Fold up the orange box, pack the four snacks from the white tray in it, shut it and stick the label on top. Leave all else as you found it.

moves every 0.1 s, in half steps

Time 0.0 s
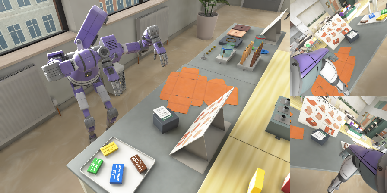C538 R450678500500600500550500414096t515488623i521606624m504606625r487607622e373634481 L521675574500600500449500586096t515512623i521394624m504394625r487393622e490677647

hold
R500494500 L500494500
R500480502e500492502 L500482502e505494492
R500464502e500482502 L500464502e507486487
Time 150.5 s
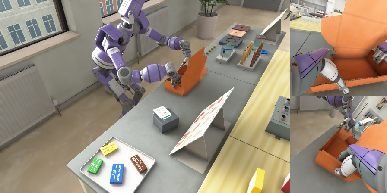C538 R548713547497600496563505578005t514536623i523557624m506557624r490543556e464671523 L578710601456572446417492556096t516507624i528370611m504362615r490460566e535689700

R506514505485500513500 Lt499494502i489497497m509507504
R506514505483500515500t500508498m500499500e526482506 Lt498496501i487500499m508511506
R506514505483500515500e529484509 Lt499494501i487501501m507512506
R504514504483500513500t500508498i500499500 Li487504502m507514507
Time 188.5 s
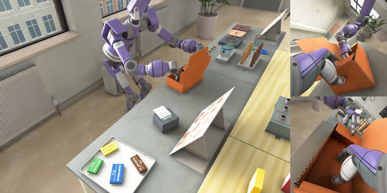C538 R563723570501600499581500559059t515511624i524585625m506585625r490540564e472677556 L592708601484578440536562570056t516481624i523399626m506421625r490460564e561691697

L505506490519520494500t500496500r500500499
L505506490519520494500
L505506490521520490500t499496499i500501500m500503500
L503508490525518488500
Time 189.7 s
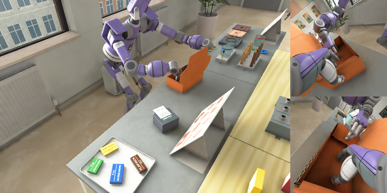C538 R563723570501600499581500559059t515511624i524585625m506585625r490540564e472677556 L594711599494600492571510570047t516475624i523402626m506425624r490460563e572672674

L506506501506502497500
L509508507498500504500
hold
hold
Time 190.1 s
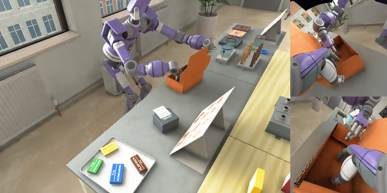C538 R563723570501600499581500559059t515511624i524585625m506585625r490540564e472677556 L595711600493599492571510570048t516475624i523402626m506422625r490460563e572672673

hold
hold
hold
hold
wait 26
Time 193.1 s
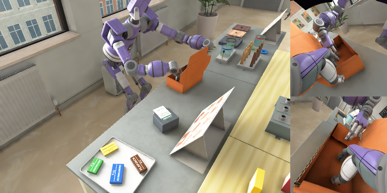C538 R563723570501600499581500559059t515511624i524585625m506585625r490540564e472677556 L595712600493599492571510570048t516475624i523402626m506422625r490460563e572672673

hold
hold
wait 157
Li498502499m498505500
Li498511501m498510502
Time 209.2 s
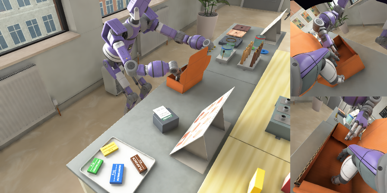C538 R563723570501600499581500559059t515511624i524585625m506585625r490540564e472677556 L595712600493599493571510570048t516475624i523403626m505422625r490460563e572672673

Li499519501
Li501517501
Li500516500
Li500514499
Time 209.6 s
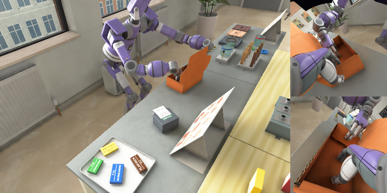C538 R563723570501600499581500559059t515511624i524585625m506585625r490540564e472677556 L595712600493599493571510570035t516475624i522423627m504427628r490460563e572672673

Li499514499
Li499513499
Li499513498m500506499
Li499515497m499506500
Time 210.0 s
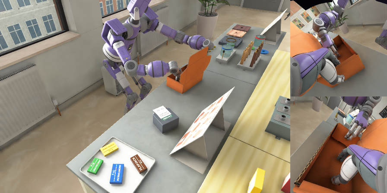C538 R563723570501600499581500559059t515511624i524585625m506585625r490540564e472677556 L595712600493599493571510570029t516475624i522432627m504430628r490460563e572672673

Li499513497m499506500
Lm499506500
L506502503500500500500m500507499
Lm500507499
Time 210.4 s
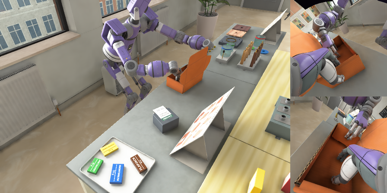C538 R563723570501600499581500559059t515511624i524585625m506585625r490540564e472677556 L594712600493599492571510570026t516475624i521435627m503434628r490460563e572672673

Lm500507499
hold
L508502503
Li500509498
Lt499497501i503505499m504508496r500500503
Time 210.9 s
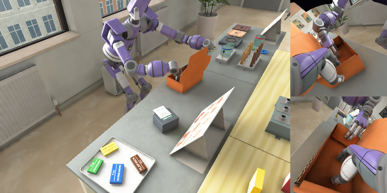C538 R563723570501600499581500559059t515511624i524585625m506585625r490540564e472677556 L594712600492599492571511569024t516475624i521436627m502435629r490460563e572672673

L506504501502500498500
L506506501504500496500
L504508502507498495500t500495500m501507497
L504508502509498493500t500495500
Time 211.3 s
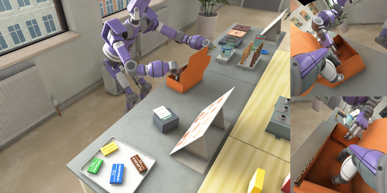C538 R563723570501600499581500559059t515511624i524585625m506585625r490540564e472677556 L594712599495600495571507570019t515471624i524437627m506436628r490460566e572671672

L502510502511500491500t500495500m500506498e504492502
L502512500511500489500t500498499i499507498m500507497
L502514500513500487500t501494498i499508498m500509497r500500498
L502518500515500485500t501490497i498510497m499510496r500500497
